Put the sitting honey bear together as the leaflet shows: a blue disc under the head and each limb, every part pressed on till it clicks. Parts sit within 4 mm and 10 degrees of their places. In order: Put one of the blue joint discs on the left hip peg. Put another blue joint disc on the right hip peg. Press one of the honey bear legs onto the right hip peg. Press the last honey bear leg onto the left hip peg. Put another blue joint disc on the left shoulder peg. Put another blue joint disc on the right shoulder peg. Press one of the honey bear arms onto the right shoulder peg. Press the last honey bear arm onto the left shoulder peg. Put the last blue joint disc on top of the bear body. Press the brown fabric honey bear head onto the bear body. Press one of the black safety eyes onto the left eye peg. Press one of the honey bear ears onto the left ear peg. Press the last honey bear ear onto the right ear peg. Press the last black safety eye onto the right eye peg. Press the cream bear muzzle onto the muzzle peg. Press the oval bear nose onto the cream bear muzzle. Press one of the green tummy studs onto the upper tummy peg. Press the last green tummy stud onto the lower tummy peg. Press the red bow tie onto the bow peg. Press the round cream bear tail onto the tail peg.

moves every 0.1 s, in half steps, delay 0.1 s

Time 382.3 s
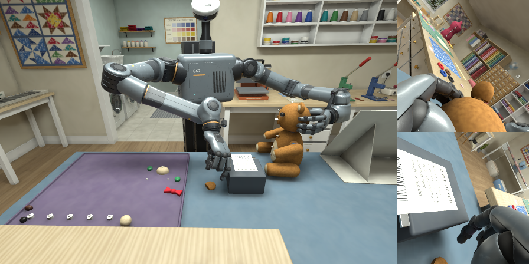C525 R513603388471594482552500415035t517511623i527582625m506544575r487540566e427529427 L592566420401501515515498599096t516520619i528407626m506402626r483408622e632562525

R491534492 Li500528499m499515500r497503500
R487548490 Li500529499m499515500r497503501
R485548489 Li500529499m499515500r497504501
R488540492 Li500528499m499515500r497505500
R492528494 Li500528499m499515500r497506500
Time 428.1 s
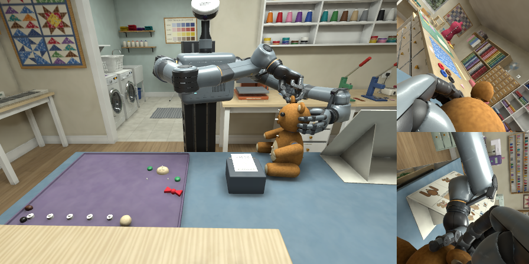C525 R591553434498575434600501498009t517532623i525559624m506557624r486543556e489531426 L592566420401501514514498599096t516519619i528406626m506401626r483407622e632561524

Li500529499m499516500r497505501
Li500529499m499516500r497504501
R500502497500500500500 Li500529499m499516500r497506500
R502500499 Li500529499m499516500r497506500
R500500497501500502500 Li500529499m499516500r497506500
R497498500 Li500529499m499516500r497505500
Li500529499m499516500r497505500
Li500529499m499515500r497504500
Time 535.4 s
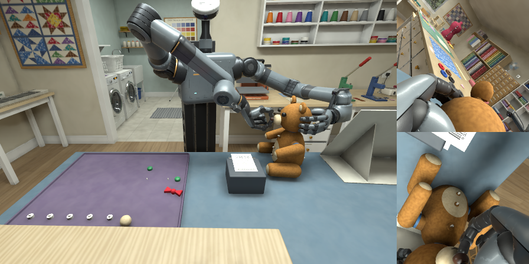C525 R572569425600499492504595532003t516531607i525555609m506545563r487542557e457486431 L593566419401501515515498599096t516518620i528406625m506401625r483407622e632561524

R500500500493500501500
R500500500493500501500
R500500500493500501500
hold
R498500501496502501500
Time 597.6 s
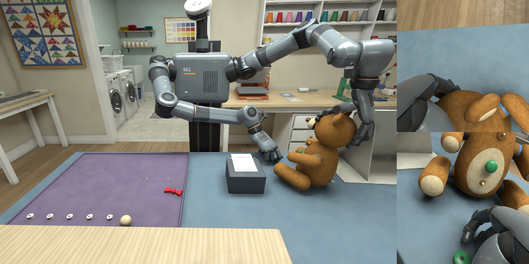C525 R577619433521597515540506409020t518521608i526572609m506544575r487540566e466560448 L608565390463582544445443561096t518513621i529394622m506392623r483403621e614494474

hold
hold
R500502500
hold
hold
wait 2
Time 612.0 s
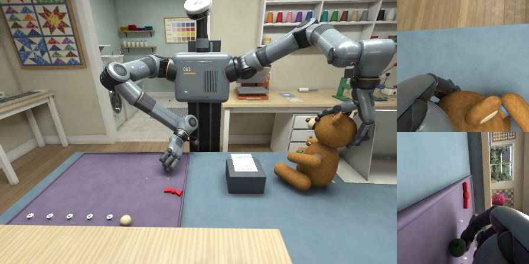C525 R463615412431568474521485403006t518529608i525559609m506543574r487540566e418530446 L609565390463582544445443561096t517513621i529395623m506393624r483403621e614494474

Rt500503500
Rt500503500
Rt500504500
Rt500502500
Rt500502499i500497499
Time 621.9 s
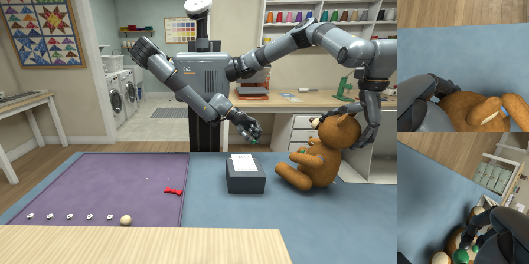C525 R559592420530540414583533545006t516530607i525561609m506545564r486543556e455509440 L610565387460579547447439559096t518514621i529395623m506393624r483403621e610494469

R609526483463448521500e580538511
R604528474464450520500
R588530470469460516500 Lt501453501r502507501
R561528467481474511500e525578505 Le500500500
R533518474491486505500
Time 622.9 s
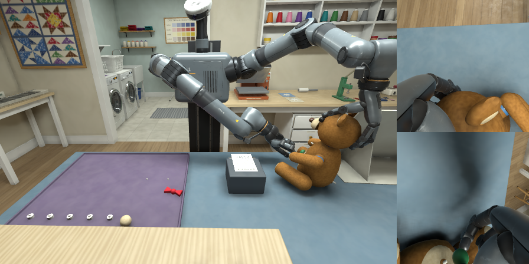C525 R594601412567519428544569558007t517530607i525561609m506545564r486543556e478529443 L610565387460579547447438559096t518514621i529395623m506393624r483403622e610494469

Rt501505498 L500510500
L500516500i496539502r502506500
L503518500
hold
L503518500r502507500
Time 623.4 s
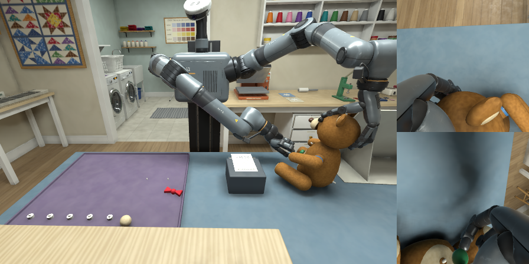C525 R593601413567518428544569558007t517529607i525561609m506545563r486543556e477529443 L610565387460579546447439559096t517515621i529396623m506394623r483403621e610494468

L503518500
Lt501450501i497537502
hold
hold
R503504495
hold
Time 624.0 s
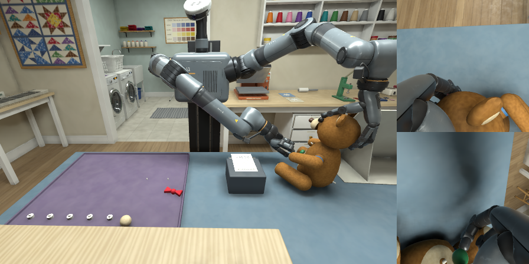C525 R593601413567518428544569558007t517529607i525561609m506545563r486543556e477529443 L610565387460579546447439559096t517515621i529396623m506393623r483403621e610494468

R505504493500502500500
R504504492
R504504492
R504504492501502502500e497506500
R505506493e503508500
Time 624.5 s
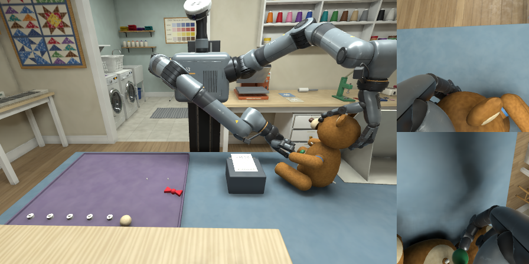C525 R593601411566518427545569557007t517529607i525561609m506545563r486543556e478530444 L610565387460579546447439559096t517515621i529396623m506393623r483403621e610494468

R505506493e501504502
R504504492500502500500e503506500
R504504492e501502502
R505506493500502500500e500502503
R504506492e503508500
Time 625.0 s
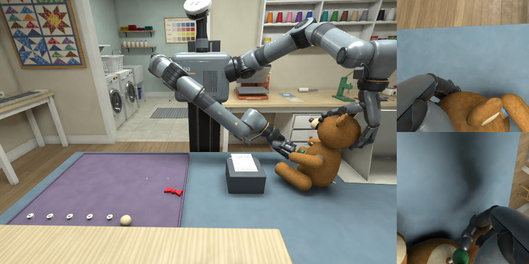C525 R594602410565518426545569557007t517529607i525561609m506545563r486543556e478531444 L610565387460579546447439559096t517515621i529396623m506394623r483403621e610494468

R505506493e501504502
R504504492501502502500e503504500
R504504492
R505504493500502500500
R506504492
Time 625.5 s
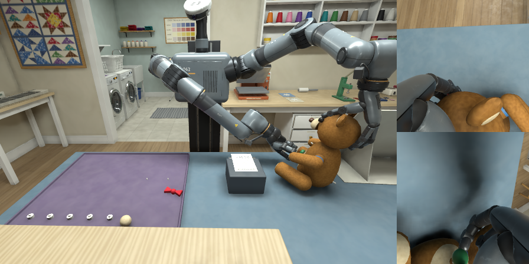C525 R594603409564519425546569556007t517529607i525561609m506545563r486543556e478533444 L610565387460579546447439559096t517515621i529396623m506394623r483404621e610494468

R506504492
R508506494e504510502
R509506495e500510503
Re501506502
R505502496
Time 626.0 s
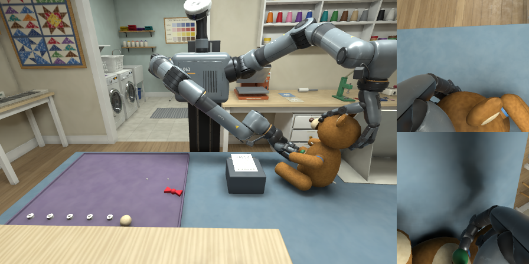C525 R596603408563519425546569556007t517529607i525561609m506545563r486543556e479535445 L610565387460579546447439559096t517515621i529396623m506394623r483403621e610494468

R506504495
R506504495e503510500
R506504495e503508500
R508504494e504508502
R509504492e505508503
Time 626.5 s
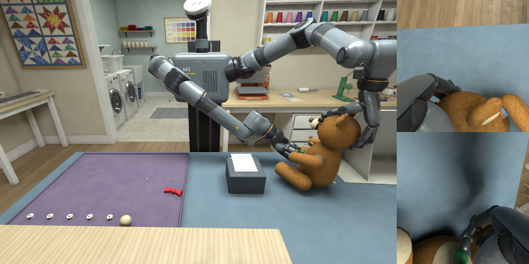C525 R597603407563519425546569556007t517529607i525561609m506545563r486543556e480536445 L610565387460579546447439559096t517515621i529396623m506394623r483403621e610494468

R508504491t501506498i499494498e505506503
R503502497t501507498i499493497
hold
Ri499492496
Rt502508497
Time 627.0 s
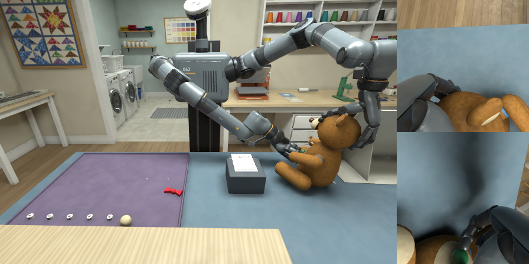C525 R597603407563518425546569556007t517529607i525561609m506545563r486543556e480537445 L610565387460579546447439559096t517515621i529396623m506394623r483403621e610494468

hold
hold
R502506496t502509497
R500510497t502510496i499491495
Rt502511496i499490495
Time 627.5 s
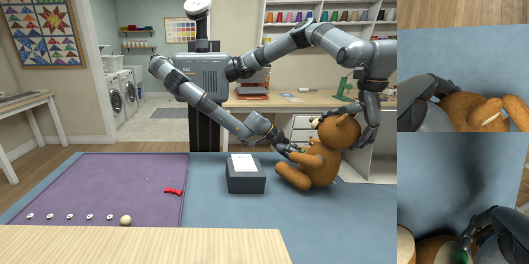C525 R597603407563518425546569556007t517529607i525561609m506545563r486543556e480537445 L610565387460579546447439559096t517515621i529396623m506393623r483403621e610494468

hold
R503508497
L506520500
hold
hold
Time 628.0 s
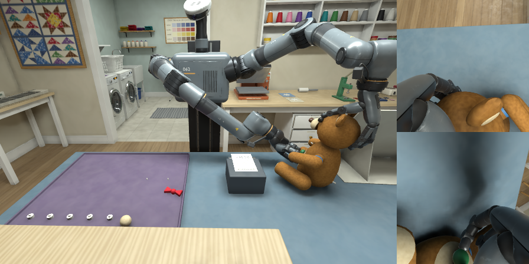C525 R597604407563518425546569556007t516529607i525561609m506545563r486543556e480538445 L610565387460579546447439559096t517515621i529396623m506394623r483403621e610494468

hold
R505504496
R505500496
hold
L503520500
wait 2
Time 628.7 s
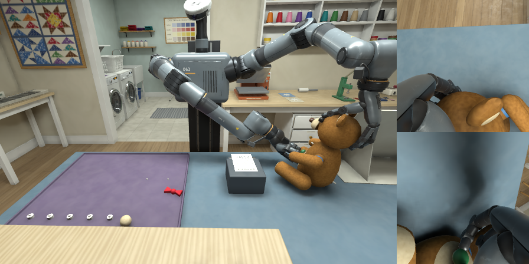C525 R597603407563519425546569556007t516530607i525561609m506545563r486543556e480537445 L610565387460579546447439559096t517515621i529396623m506394623r483403621e610494468

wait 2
R505504496
R506504495
R505506493
hold
R505504493
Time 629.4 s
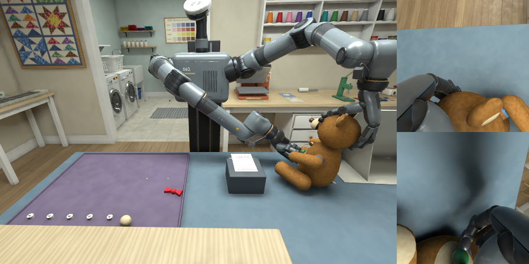C525 R597604407563518425546569556007t516530607i525561609m506545563r486543556e480538445 L610565387460580546447439559096t517515621i529396623m506394623r483403621e610494468

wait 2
Re503506500
hold
R505504493501502502500
hold
Re496508501
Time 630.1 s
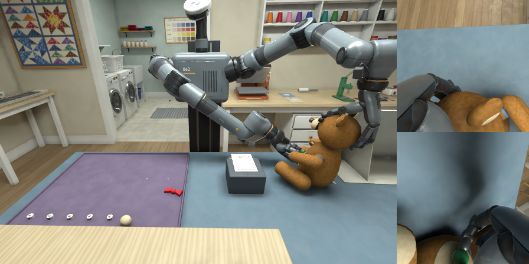C525 R597603407563518424547569556007t517530607i525561609m506545563r486543556e480538445 L610565387460580546447439559096t517515621i529396623m506393623r483403621e610494468

R504506492503500500500
hold
hold
R505504493
R505504493503502500500
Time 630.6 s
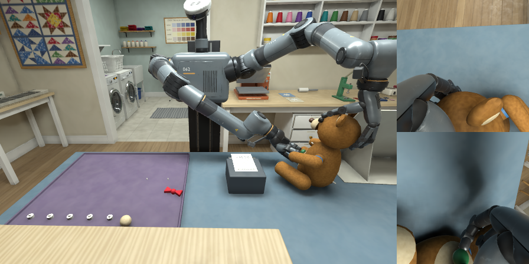C525 R597604407563519424547568556007t516530607i525561609m506545563r486543556e479540445 L610565387460580546447439559096t517515621i529396623m506393623r483403621e610494468

Re496510501
hold
hold
hold
R503504495503500500500e496510501
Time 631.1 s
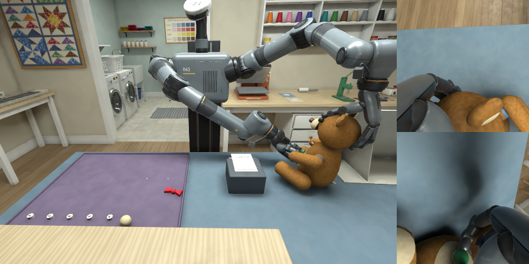C525 R597603407562519424548567556006t516530607i525561609m506545563r486543556e478542445 L610565387460580546447439559096t517515621i529396623m506393623r483403621e610494468

Re496512501
hold
R502506493502502499500
hold
hold
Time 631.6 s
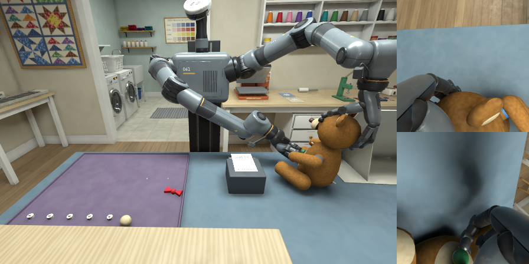C525 R597604407562519424549566557006t516530607i525561609m506545563r486543556e477544445 L610565387460580546447439559096t517515621i529396623m506393623r483403621e610494468

hold
R503504495
R503504495503502500500
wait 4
R503504495503500500500
hold
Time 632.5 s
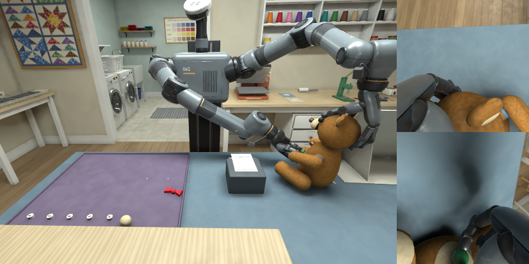C525 R597604407561520423550565557006t516530607i525561609m506545563r486543556e477545446 L610565387460580546447439559096t517515621i529396623m506394623r483403621e610494468

R503504495502500499500
Rt504510496i499489494
hold
R502504496503502500500
hold
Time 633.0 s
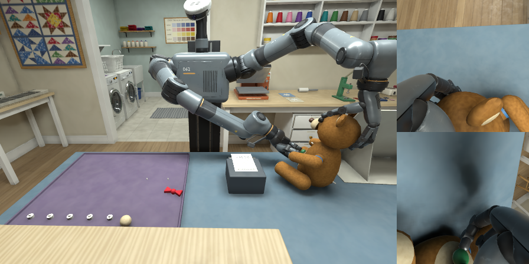C525 R597604407561520424551564557007t517530607i525561609m506545563r486543556e476545446 L610565387460580546447439559096t517515621i529396623m506394623r483403621e610494468

Rt503509497i499491495
Rt503505499i500494497
Ri500495497
R502504496502500499500
Rt502506498i499494497
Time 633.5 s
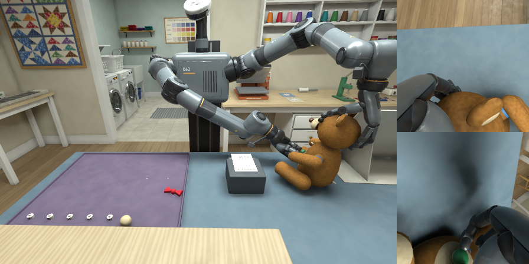C525 R597603407561520423551564558007t517529607i525561609m506545563r486543556e476545445 L610565387460580546447439559096t517515621i529396623m506394623r483403621e610494468

Rt502507498i499492497
R505504496503502500500t502509497i499492496
Rt502510497i499491495
Rt503511496i499490494
R502504496502500499500t502507498i499493497
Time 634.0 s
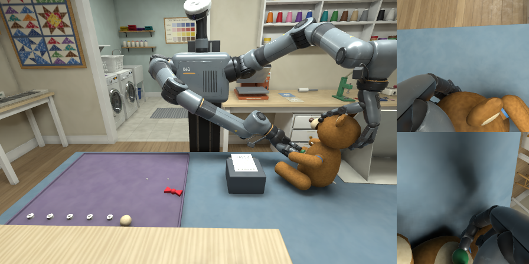C525 R597604407560521423552562558007t517529607i525561609m506545563r486543556e476545446 L610565387460580546447439559096t517515621i529396623m506394623r483403621e610494468

Rt502505499i499495498 L504520502
Ri499494497
Rt503507498
Rt503508497i500492496
R505504496502502499500t502507498i499493497
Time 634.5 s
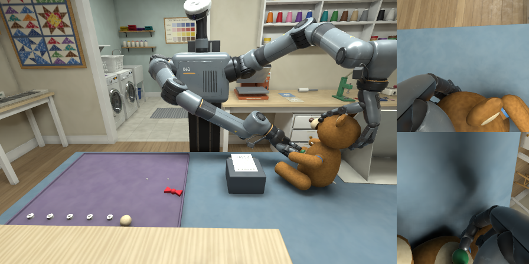C525 R597604407560521423553562558007t517529608i525561609m506545563r486543556e476546446 L610565387460580546447439559096t517515621i529396623m506394623r483403621e610494468

Rt502505498i500495497
Rt502506498
R502504496503500500500t502505498
Rt502506498
hold
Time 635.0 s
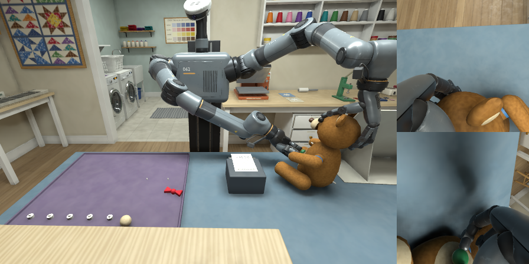C525 R597603407560521423554561558007t517529607i525561609m506545563r486543556e476547446 L610565387460580546447439559096t517515621i529396623m506394623r483403621e610494468

hold
R503504497502500499500
hold
hold
Rt502507498i499493497
Rt502508497i499492496
